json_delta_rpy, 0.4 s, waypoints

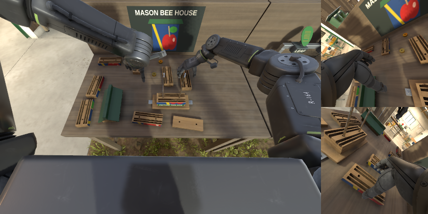R 598 -144 57, -1 0 -100, -3 100 0, 73, tips 13 -3 105, 18 82 105, 3 82 105, -10 83 102, -24 83 89. L 495 98 181, 0 -1 -100, -87 -50 0, 74, tips 13 4 105, 17 -82 105, 4 -82 105, -11 -82 102, -23 -82 89. Base. Camera 120 0 566, 47 1 -88, 1 -100 0

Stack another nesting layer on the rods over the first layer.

{"right": {"position": {"x": 0.4, "y": 1.9, "z": -1.5}, "rotation": {"roll": 0.1, "pitch": -0.2, "yaw": 0.5}, "grip": 0.91, "thumb": {"thumb_x": 0.1, "thumb_y": -0.3, "thumb_z": -0.1}, "index": {"index_x": 0.0, "index_y": 0.1, "index_z": 0.0}, "middle": {"middle_x": 0.0, "middle_y": -0.3, "middle_z": 0.0}, "ring": {"ring_x": -0.1, "ring_y": 0.3, "ring_z": 0.0}, "little": {"little_x": 0.1, "little_y": 0.9, "little_z": -0.1}}, "left": {"position": {"x": 38.9, "y": 154.0, "z": -67.4}, "rotation": {"roll": 0.2, "pitch": 0.1, "yaw": 30.1}, "thumb": {"thumb_x": -0.1, "thumb_y": -0.1, "thumb_z": 0.0}, "index": {"index_x": -0.1, "index_y": -1.0, "index_z": -0.1}, "ring": {"ring_x": 0.0, "ring_y": -0.1, "ring_z": 0.0}, "little": {"little_x": -0.2, "little_y": -1.3, "little_z": -0.1}}, "base": {"forward": 0.0, "left": -0.1, "turn_left": 0.0}}
